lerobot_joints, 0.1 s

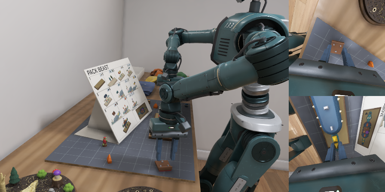R joints 84 33 -106 122 -105 77 1, 327 -87 102, 1 0 -100, 100 2 1, 11. L joints 78 84 -111 125 -111 65 156, 299 357 54, 1 0 -100, 94 34 1, 35. Torso joints 460. Base. Camera 281 1112 461, 12 -95 -28, -99 -15 7
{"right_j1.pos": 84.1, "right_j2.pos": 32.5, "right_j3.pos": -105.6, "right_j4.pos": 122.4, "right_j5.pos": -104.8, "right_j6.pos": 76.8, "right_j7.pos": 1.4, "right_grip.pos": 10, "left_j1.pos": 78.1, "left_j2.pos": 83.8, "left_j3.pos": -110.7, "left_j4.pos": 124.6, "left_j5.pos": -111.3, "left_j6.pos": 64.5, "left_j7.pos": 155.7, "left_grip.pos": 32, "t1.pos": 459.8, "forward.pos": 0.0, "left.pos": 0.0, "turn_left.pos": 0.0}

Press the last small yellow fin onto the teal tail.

{"right_j1.pos": 82.9, "right_j2.pos": 32.1, "right_j3.pos": -106.6, "right_j4.pos": 121.3, "right_j5.pos": -106.1, "right_j6.pos": 75.8, "right_j7.pos": 1.2, "right_grip.pos": 0, "left_j1.pos": 78.2, "left_j2.pos": 83.5, "left_j3.pos": -110.6, "left_j4.pos": 124.3, "left_j5.pos": -111.0, "left_j6.pos": 64.7, "left_j7.pos": 155.6, "left_grip.pos": 32, "t1.pos": 458.4, "forward.pos": 0.0, "left.pos": 0.2, "turn_left.pos": 0.0}
